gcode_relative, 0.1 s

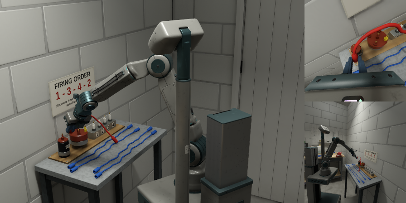R 504 386 169, 59 24 -77, 18 -97 -16, 16. Base. Camera -1043 820 850, 82 -47 -33, -50 -87 -2

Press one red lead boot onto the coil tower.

G91 G1 X13.2 Y4.2 Z0.3 A-1.4 B-3.5 C2.8 S0.2
